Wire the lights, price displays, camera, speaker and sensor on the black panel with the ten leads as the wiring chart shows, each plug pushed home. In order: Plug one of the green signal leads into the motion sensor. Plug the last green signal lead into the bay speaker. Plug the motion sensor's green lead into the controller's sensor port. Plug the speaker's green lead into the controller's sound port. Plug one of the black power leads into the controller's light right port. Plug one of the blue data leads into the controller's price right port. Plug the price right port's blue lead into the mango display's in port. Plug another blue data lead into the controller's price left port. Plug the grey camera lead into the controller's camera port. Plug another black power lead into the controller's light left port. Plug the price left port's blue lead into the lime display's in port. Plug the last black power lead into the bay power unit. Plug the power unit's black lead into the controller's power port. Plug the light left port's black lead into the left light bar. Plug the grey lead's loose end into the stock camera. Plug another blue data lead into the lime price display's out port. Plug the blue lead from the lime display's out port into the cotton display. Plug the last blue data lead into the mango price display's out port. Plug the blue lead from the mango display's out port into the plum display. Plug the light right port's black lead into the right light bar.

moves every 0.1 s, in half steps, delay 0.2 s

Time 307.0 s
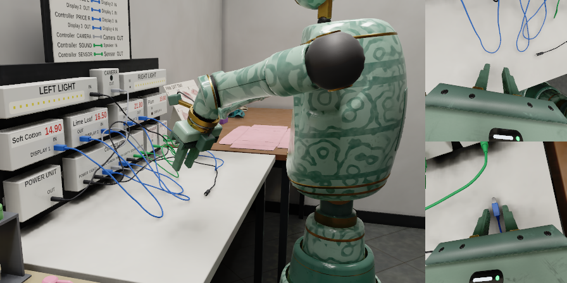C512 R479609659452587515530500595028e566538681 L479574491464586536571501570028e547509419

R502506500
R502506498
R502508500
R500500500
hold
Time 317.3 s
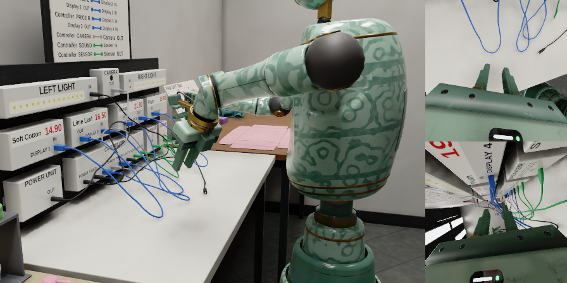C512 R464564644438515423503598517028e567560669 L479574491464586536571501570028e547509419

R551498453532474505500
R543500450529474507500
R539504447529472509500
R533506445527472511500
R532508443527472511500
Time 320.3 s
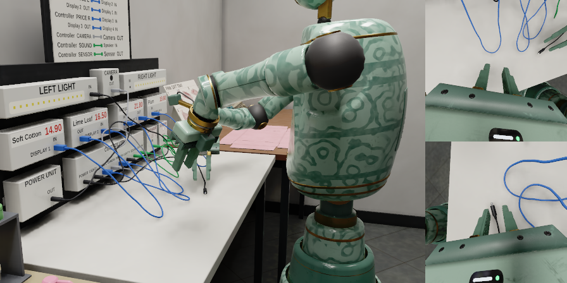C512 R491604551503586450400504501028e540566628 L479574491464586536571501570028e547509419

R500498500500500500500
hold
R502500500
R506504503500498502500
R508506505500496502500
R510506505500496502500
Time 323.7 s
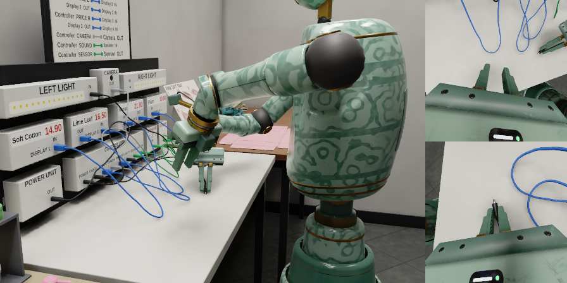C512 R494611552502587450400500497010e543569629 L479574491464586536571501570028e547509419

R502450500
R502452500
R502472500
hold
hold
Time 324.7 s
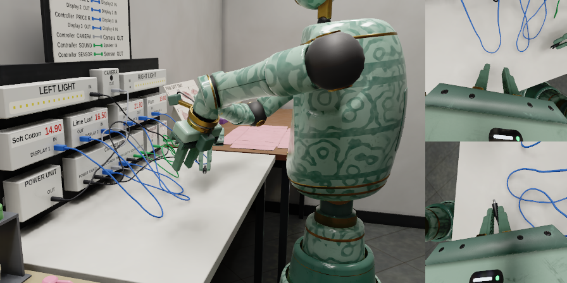C512 R493593553499587450400500502010e537562633 L479574491464586536571501570028e547509419

R476394524500534498500e468438521
R473406528500536498500
R471416527500538500500
R471426527500540500500
R471436527498540500500
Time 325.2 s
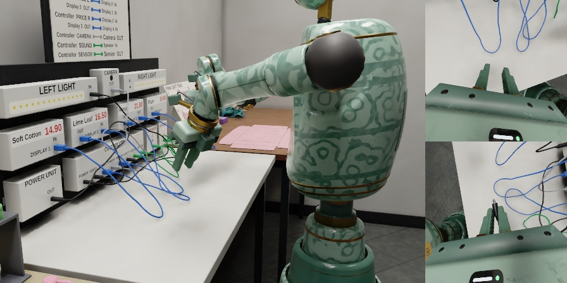C512 R487565558485587453405500530010e529546640 L479574491464586536571501570028e547509419

R469444529498540500500
R469450529500538500500
R469454529500538500500
R467460529500540500500
R467464531500540500500
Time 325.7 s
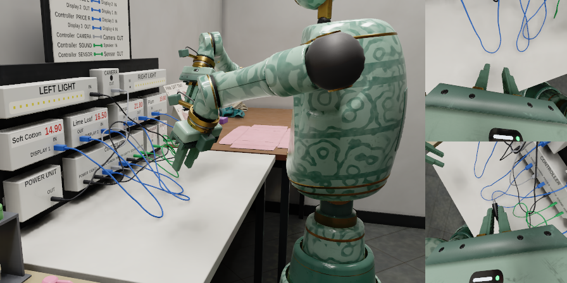C512 R479549566469587461422501563010e525531644 L479574491464586536571501570028e547509419

R467468531500540500500
R467470531500540500500e494468497
R465474531500538500500
R465478531500538500500
R465480531500538502500
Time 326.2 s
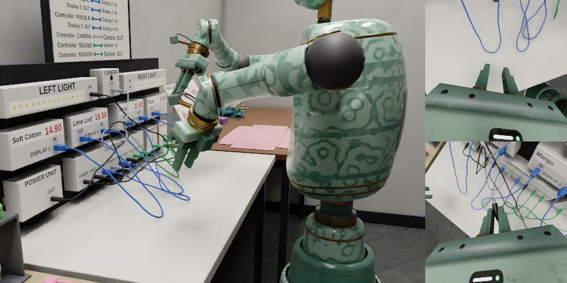C512 R470539574458587475450501587010e524520645 L479574491464586536571501570028e547509419

R463482533500540502500
R463486533498540500500
R461490532498538500500
R459494534500538500500
R456498536500540500500
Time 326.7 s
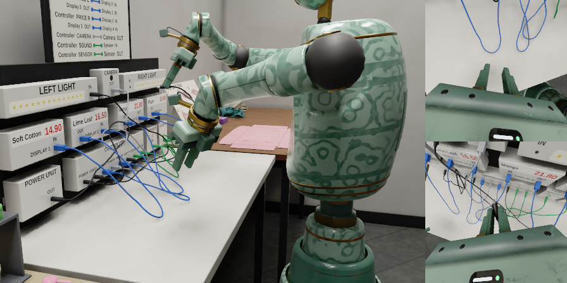C512 R460535583452588491484501599010e522512643 L479574491464586536571501570028e547509419

R456498536500538502500
R454504536500536502500
R452508536500532502500
R453514532500522500500
R457516528500510500500
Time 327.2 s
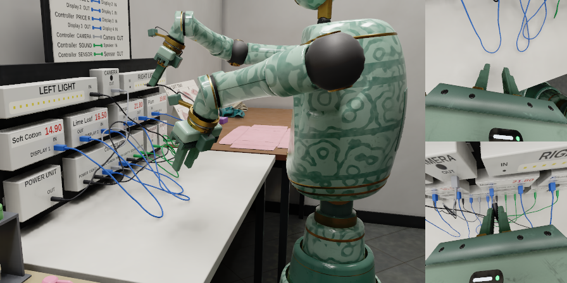C512 R448535592453588508519501598010e521508638 L479574491464586536571501570028e547509419

R474510518
hold
hold
hold
hold
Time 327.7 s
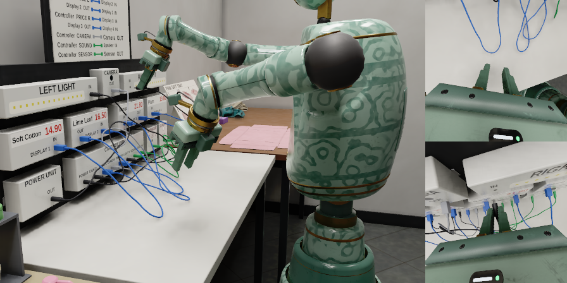C512 R440538598454588513530501596010e519508634 L479574491464586536571501570028e547509419

hold
R500500502
R497498506
R495498510500502502500
R493498509
R493500507
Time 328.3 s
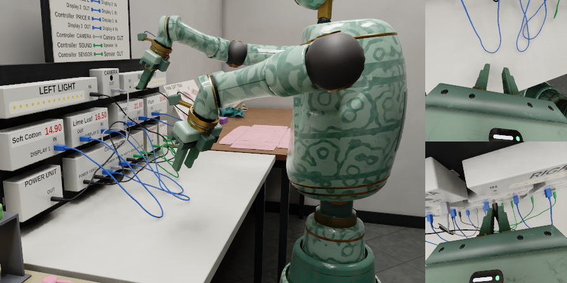C512 R439538599454588513530501596010e519509634 L479574491464586536571501570028e547509419

R493498507
R493498507
R491498505
R490498503
R490498503
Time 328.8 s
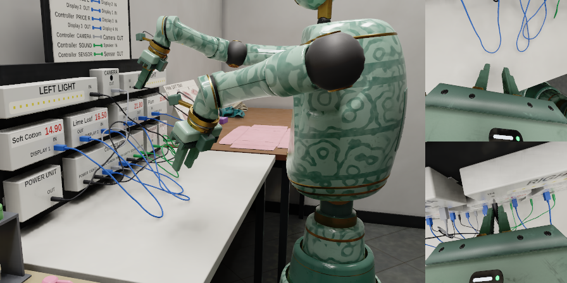C512 R437538601454588513530502595010e519509634 L479574491464586536571501570028e547509419

R489498505
R489500505
R487500505
R483500506
R481500506
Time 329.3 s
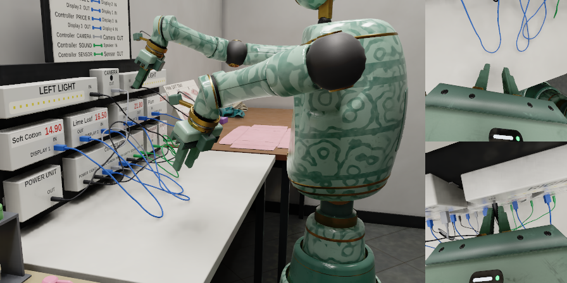C512 R435538602454588513530502595010e519508632 L479574491464586536571501570028e547509419

R479500508
R479500508
R498502502500500500500
R498502502502500504500
hold
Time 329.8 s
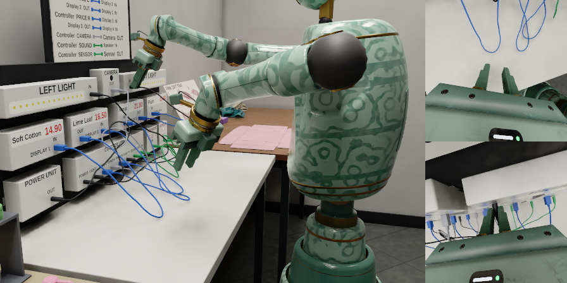C512 R434538602455589513530502595010e518508629 L480574491464586536571501570028e547509419

R496500502500500502500
hold
hold
R498500500500500500500
hold
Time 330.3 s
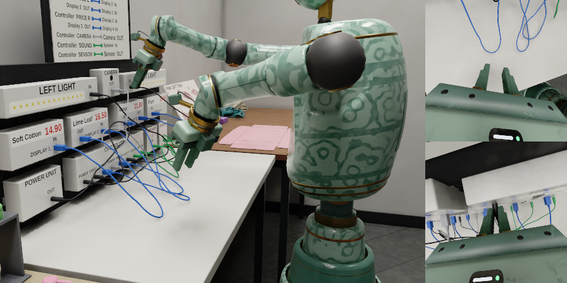C512 R434538602454588513530501595010e518508630 L479574491464586536571501570028e547509419

hold
hold
R500500500
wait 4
R500500500500500500518
hold
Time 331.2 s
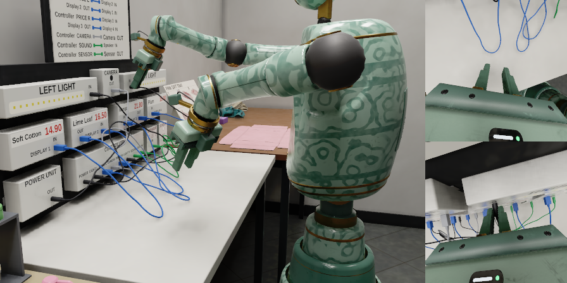C512 R434538602455588513530501595010e518508630 L479574491464586536571501570028e547509419

hold
hold
R508486499500500502500
R520466496
R541452492500500502500
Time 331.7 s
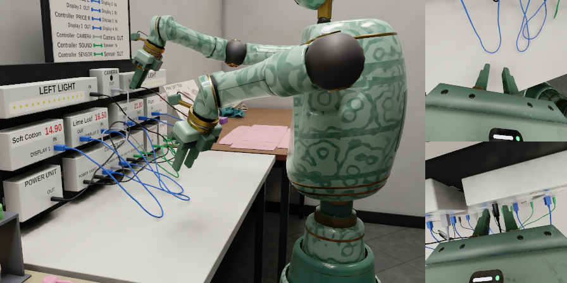C512 R434538602455588513530501595028e518508630 L479574491464586536571501570028e547509419

R562448486
R580458480
R595482475
R603504474
R603520474
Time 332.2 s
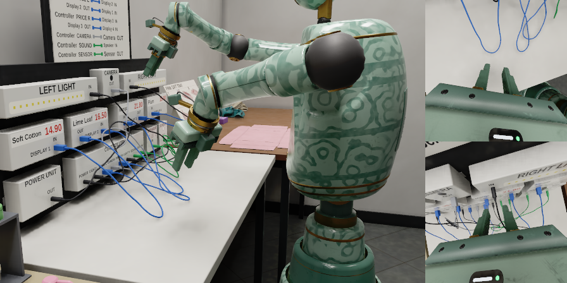C512 R448526598453587513530502596028e521503637 L479574491464586536571501570028e547509419

R603526472
R601528473
R599526473
R591522476
R578516479e508478505
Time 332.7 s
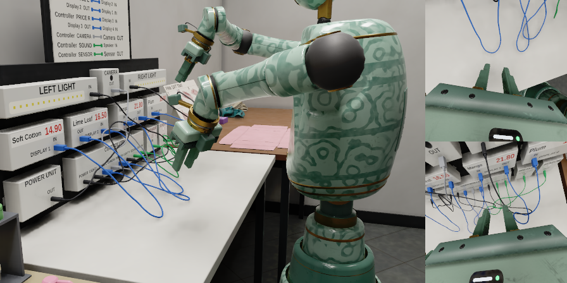C512 R474531590452587514530501595028e526498648 L479574491464586536571501570028e547509419

R566508484
R545504488
hold
hold
hold
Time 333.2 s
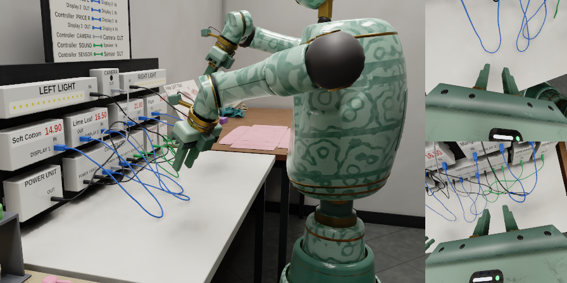C512 R491534586453587514530501595028e528491648 L479574491464586536571501570028e547509419

R502498500
hold
hold
hold
hold
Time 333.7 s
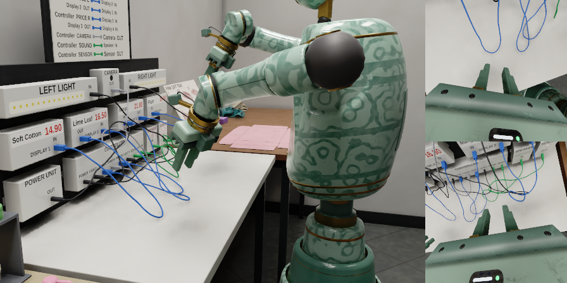C512 R491534586453587514530501595028e528491648 L479574491464586536571501570028e547509419

hold
hold
hold
hold
hold
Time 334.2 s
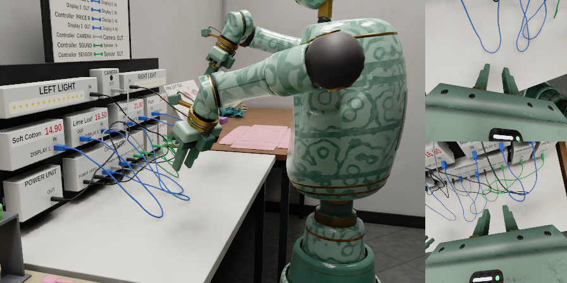C512 R491534586453587514530501595028e528491648 L479574491464586536571501570028e547509419

hold
hold
hold
hold
hold
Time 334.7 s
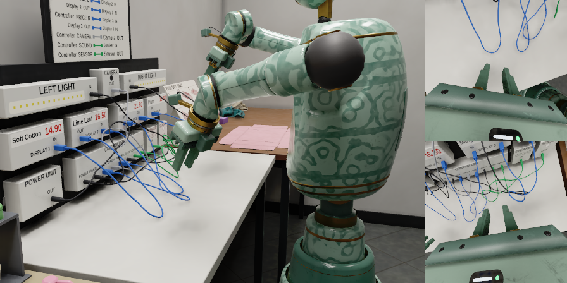C512 R491534586453587514530501595028e528491648 L479574491464586536571501570028e547509419

done
